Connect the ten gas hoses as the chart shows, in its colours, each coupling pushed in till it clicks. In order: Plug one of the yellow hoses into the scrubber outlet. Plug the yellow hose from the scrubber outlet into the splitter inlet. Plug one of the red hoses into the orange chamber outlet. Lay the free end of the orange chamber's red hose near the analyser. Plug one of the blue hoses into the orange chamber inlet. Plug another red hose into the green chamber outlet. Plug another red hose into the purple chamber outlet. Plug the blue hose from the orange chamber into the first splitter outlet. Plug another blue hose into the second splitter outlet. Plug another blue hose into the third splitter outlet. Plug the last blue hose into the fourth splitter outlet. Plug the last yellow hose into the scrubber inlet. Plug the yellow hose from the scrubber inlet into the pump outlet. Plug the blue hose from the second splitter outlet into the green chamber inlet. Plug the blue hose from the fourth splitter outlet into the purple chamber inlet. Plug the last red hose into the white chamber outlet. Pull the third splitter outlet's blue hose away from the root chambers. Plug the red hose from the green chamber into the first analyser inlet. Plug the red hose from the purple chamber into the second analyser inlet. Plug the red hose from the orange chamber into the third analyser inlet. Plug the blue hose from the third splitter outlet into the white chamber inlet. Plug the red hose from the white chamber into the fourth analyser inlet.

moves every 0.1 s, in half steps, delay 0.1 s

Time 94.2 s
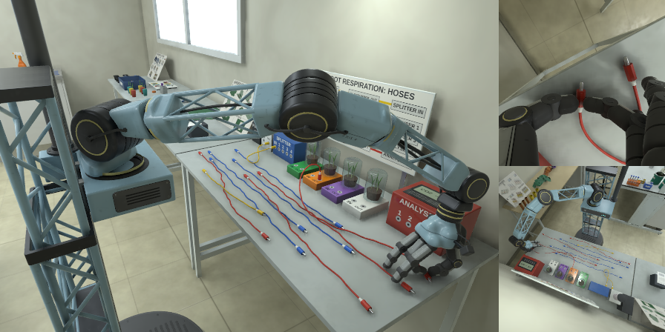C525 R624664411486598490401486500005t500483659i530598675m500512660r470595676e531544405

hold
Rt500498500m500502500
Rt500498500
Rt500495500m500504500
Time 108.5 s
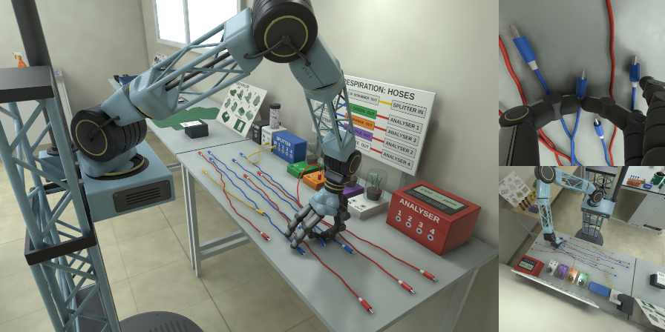C525 R557664451483598493404482479000t500486658i530595677m500508661r470595676e517504409

hold
R500500500
hold
Rt500502498i500506496m500496497r500506497
Rt500496500i500516491m500505499r500519489
Rt500491501i500523485m500512500r500521487
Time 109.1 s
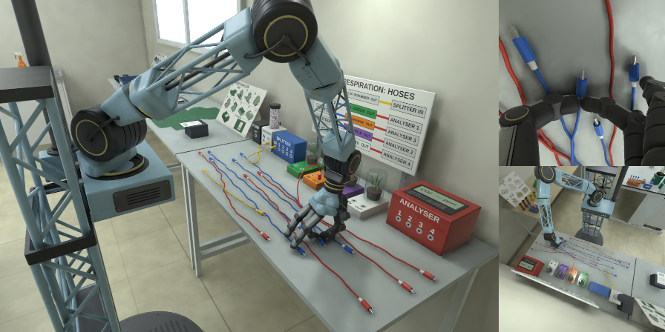C525 R557664451483598493404482479000t500485658i530598675m500508660r470598674e517504409

Rt500490501i500520487m500514500r500521486
Rt500491500i500514489m500510501r500515489
Rt500493499i500509493m500504500
hold
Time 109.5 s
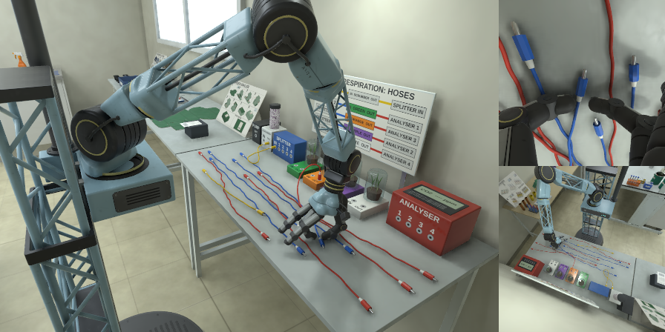C525 R557664451483598493404482479022t500476658i530621660m500521660r470623659e517504409

R500498500
R500486500
R500472500t500499501
R500462500t500502501
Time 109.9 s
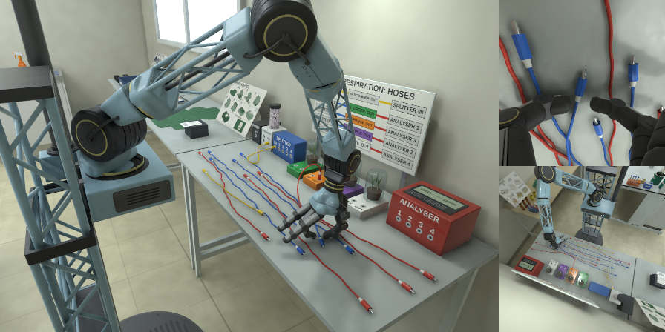C525 R557662451483598493404482479025t500473657i530625657m500522660r470625657e516502409

R498464499
R500476500t500503500
hold
R500500500
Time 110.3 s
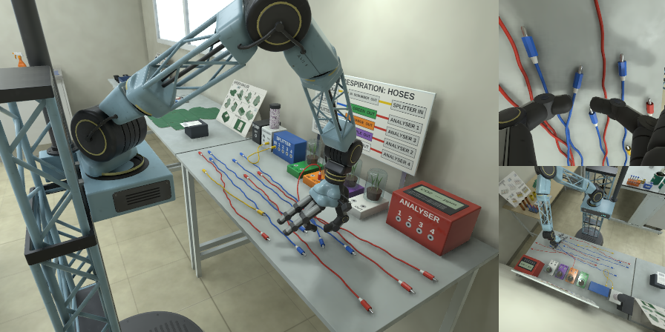C525 R557656451483598493404482479023t500475658i530625657m500522660r470625657e513499408

hold
hold
hold
hold
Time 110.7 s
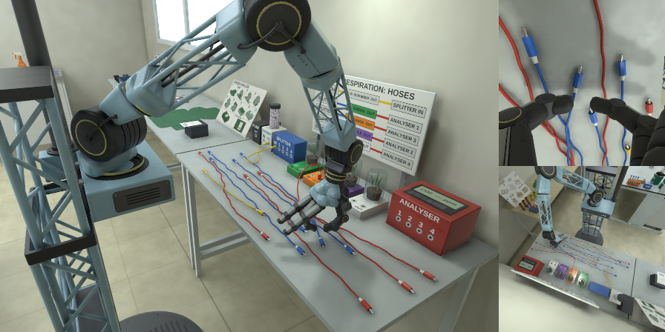C525 R557656450483598493404482479023t500476658i530625657m500522660r470625657e513499408

R500500500503482499500
R500500500504460500500
R500500500506444500500
R501500498508438501500
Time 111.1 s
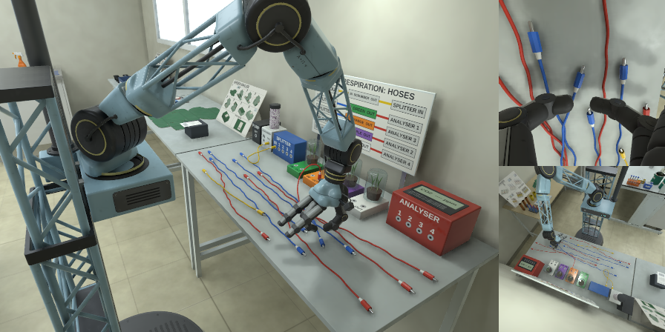C525 R557656450484598492410482461023t500476658i530625657m500522660r470625657e513500405

R501500498508436501500
R501498498506436500500
R501498498506436500500
R500500500506434502500
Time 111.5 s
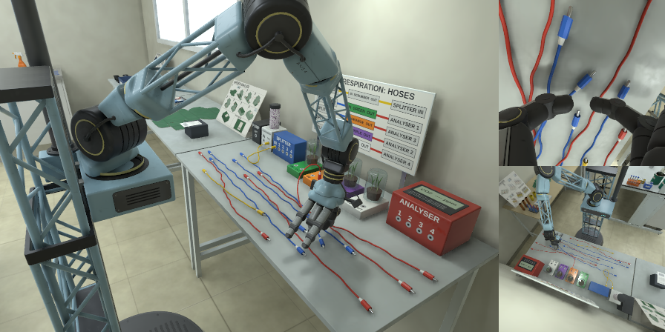C525 R558656450488599491438485423023t500476658i530625657m500522660r470625657e513502400

R499500497506434502500
R501500498506436502500
R501498498506436500500
R501500498506436502500
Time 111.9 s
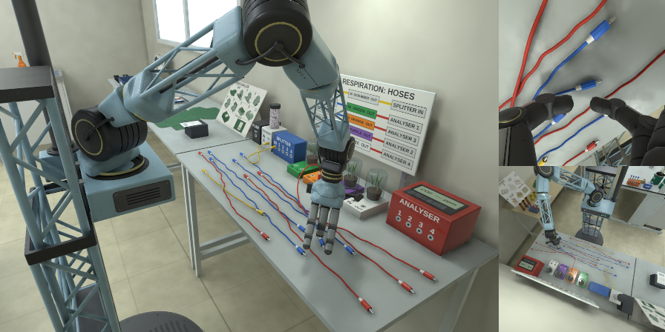C525 R558656450491599490482488402023t500476658i530625657m500522660r470625657e512505394

R500500500504436502500
R501500498504436502500
R501500498504434502500
R501500498504434502500
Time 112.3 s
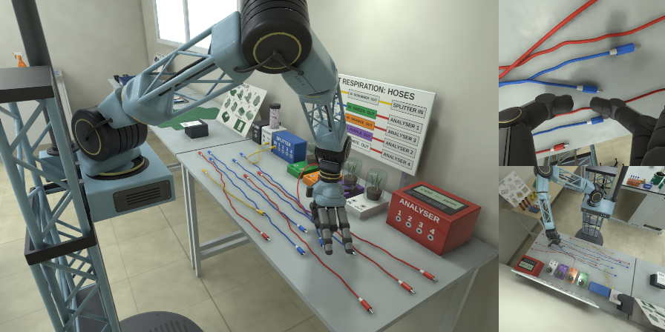C525 R558656449495599490530492405023t500476658i530625657m500522660r470625657e512507389

R501500498502436501500
R500498500502436501500
R498500499502436501500
R499500497502436501500
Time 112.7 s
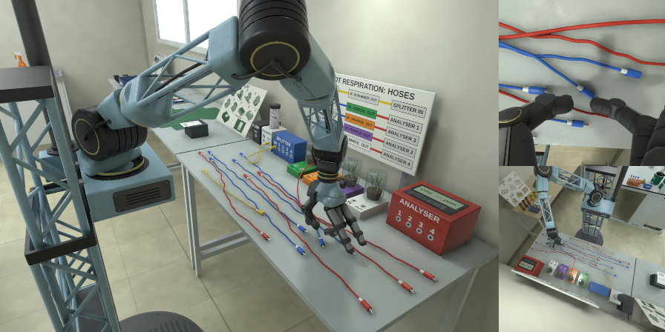C525 R559656449499599490571494430023t500476658i530625657m500522660r470625657e511509385

R502500496499434502500
R501498498499434502500
R501500498500436500500
R501500498500438500500
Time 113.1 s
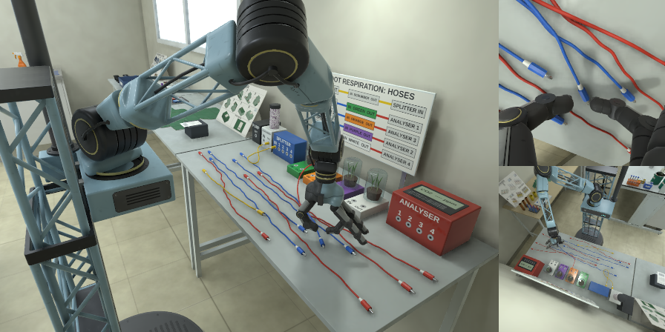C525 R559656449503600491596495472023t500476658i530625657m500522660r470625657e510511382

R499500497500442500500
R500500500498452499500
R500500500498472499500
hold
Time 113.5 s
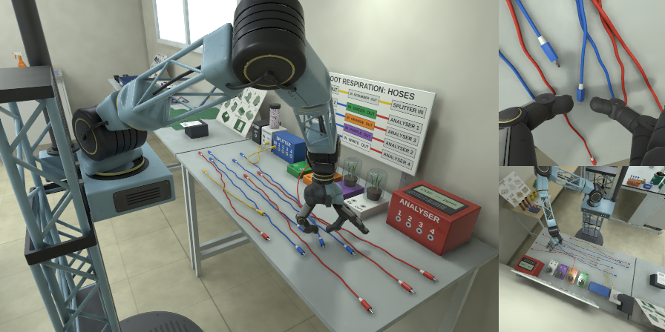C525 R559656448507599492599494510023t500476658i530625657m500522660r470625657e509511380

R500500500
hold
hold
R499504502500502500500
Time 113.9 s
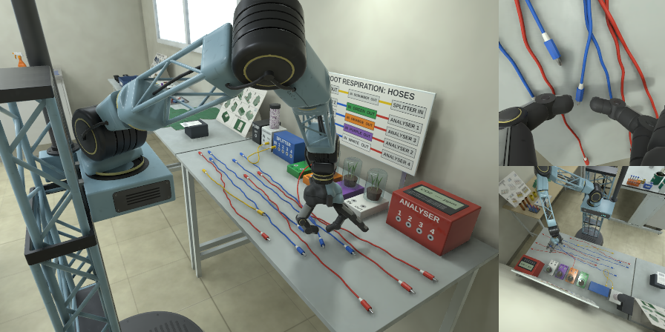C525 R559656448507599492599494512023t500476658i530625657m500522660r470625657e509511380

R500508504500504500500
R500510504500506500500
R500510504500506500500
R500510504500506500500
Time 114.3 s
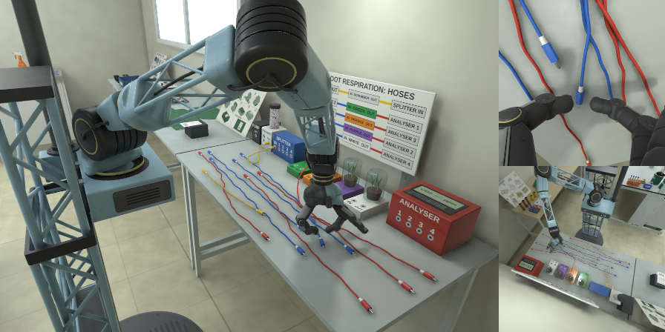C525 R559658449506599491600494508023t500476658i530625657m500522660r470625657e510513381

R500510504500506500500
R500510504500506500500
R500510504500506500500
R500510504
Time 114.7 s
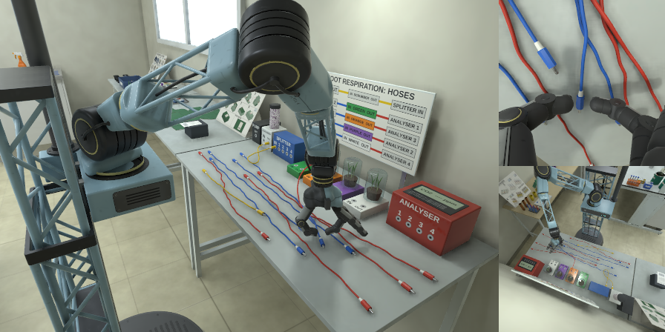C525 R559660450506599491600495504023t500476658i530625657m500522660r470625657e512514382

R501510503500502500500
R499510502
R499510502
R500508500
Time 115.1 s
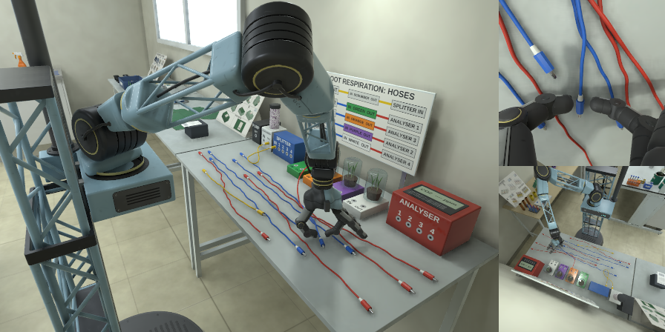C525 R559662451506599491600495503023t500476658i530625657m500522660r470625657e513516383

R500508500
R500506500e502510494
R500506500
R498506499
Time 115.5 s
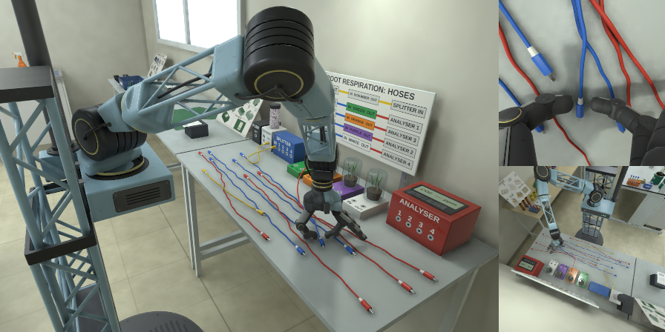C525 R559664451506599491600495503023t500476658i530625657m500522660r470625657e513518382

R498506499
R500506500
R500506500
R500506500
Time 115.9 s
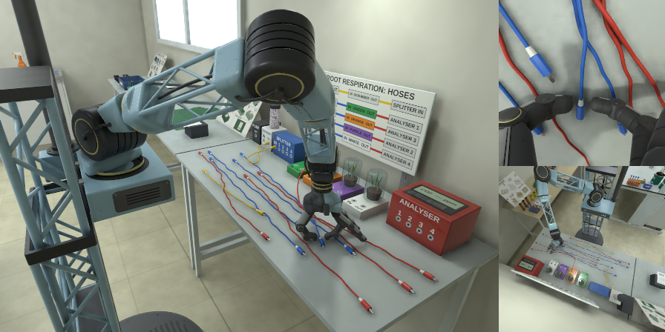C525 R559665450506599491600495503023t500476658i530625657m500522660r470625657e514518382

R500506500
R500500500
hold
Rt500500501
hold
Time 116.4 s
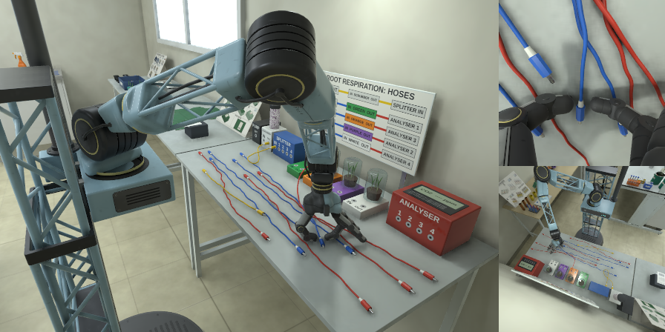C525 R559665450506599491600495503022t500477658i530625657m500522660r470625657e514519382

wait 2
R499500502
R501500503t500501500m500498500
R501500503t500505500m500495500
hold
Rm500495500
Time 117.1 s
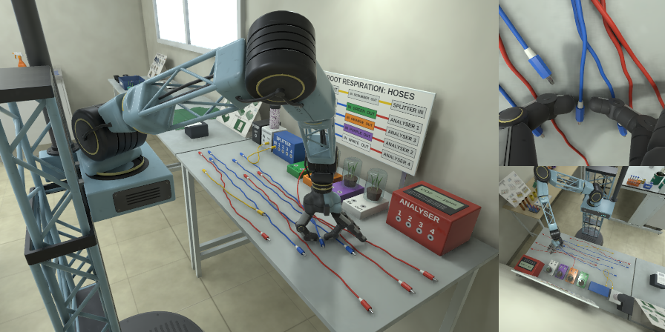C525 R559665451506599491600495503015t500480658i530625657m500518660r470625657e514519382

Rt500503500m500495500
Rt500503500m500495500
Rt500503500m500495500
Rt500504500m500495500
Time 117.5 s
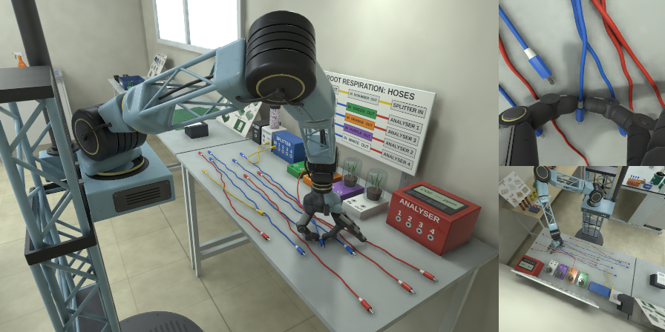C525 R559665451506599491600495503007t500483658i530625657m500512660r470625657e514519382

Rt500504500m500495500
Rt500504500m500496500
Rt500502499i500499501m500496498r500499501
Rt500503498i500496503m500494497r500496504
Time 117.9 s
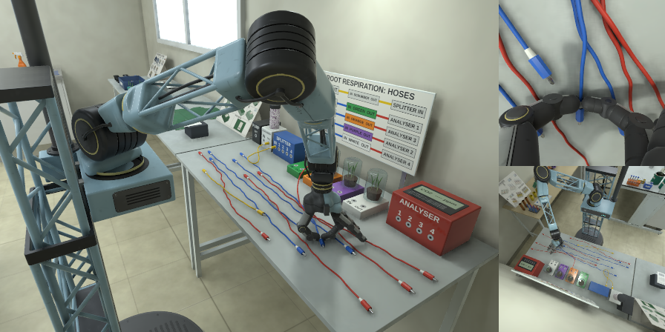C525 R559665451506599491600495503002t500485659i530625657m500510661r470625657e514518382

R500500500i500495504r500494505
R500496500i500495504m500494497r500495504
R500492500t500503498i500495504r500498502
R500488500r500497502
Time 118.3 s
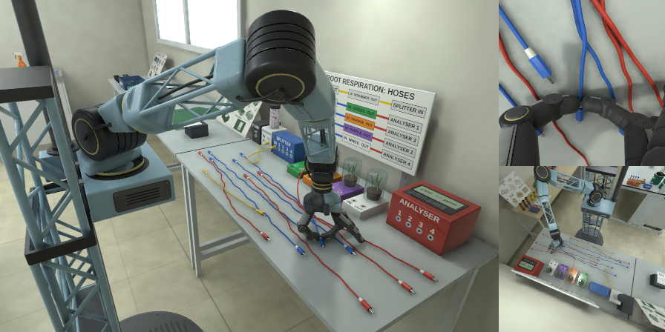C525 R559665451506599491600495503001t500485658i530619662m500509661r470619662e514518382

R500482500
R498470499
R498464499
R500474500
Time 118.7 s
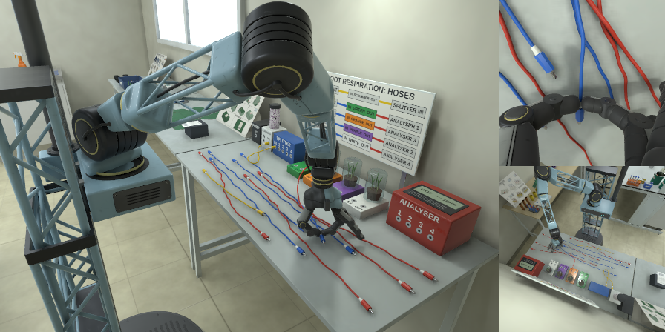C525 R559659451506599491600494503001t500485658i530617663m500509661r470616664e511514382

hold
hold
R500500500
R500496506498500499500
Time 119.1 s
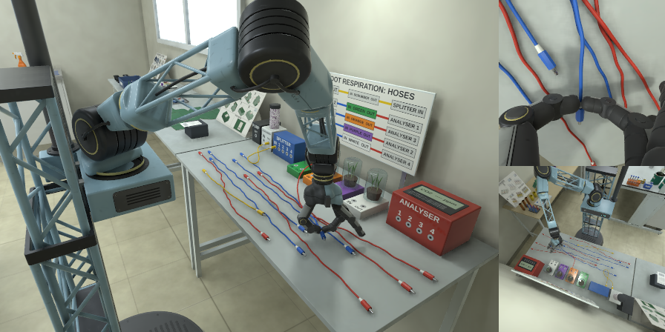C525 R559658451506599491600495503001t500485658i530617663m500509661r470616664e511513382

R496488531487500488500e515486543
R492480557477498478500e527474582
R489472582476498464500e530464613
R488468588479498457500e530474613
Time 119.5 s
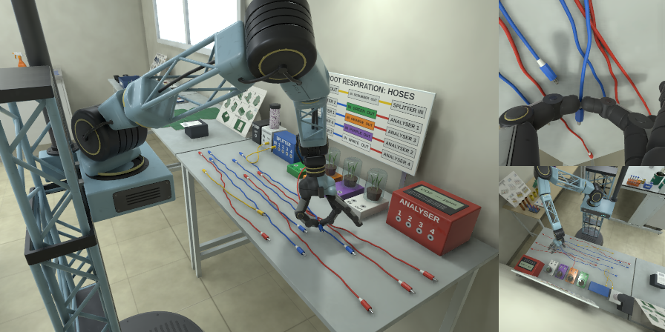C525 R558654461520596479598481505001t500485658i530616664m500509661r470616664e515509396

R487466592484498450500e534502592
R486466594496500447500e532516580
R485468595508502443500e529516583
R487464596521502442500e526522573
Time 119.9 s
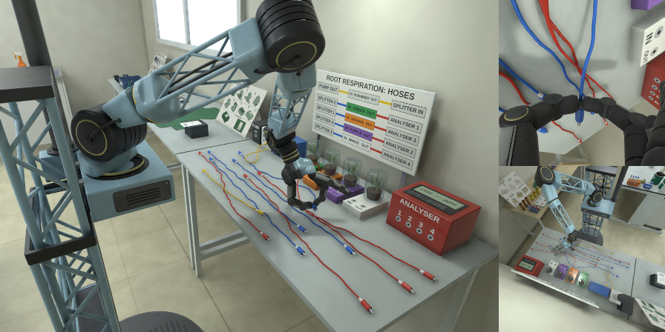C525 R557647479553581475584446505001t500485658i530616664m500509661r470616664e522510414

R486464598534502443500e529536557
R487468592544502449500e529548535
R487470585553502455500e529562525
R489472580559502461500e529568509
